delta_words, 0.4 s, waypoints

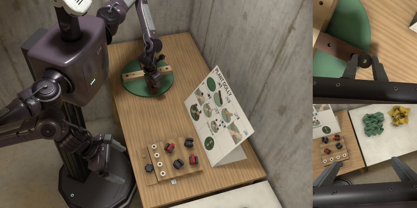R -86 948 486, 65 76 0, 4 -3 -100, 110. L 41 1292 1160, 24 97 11, 61 -6 -79, 29. Base. Camera 1393, 3 79 62, 100 -3 0

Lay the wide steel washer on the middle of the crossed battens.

R right 0 L left 50 down 2 away 90 tipaway 4 ccw 9 close 5 B500500500
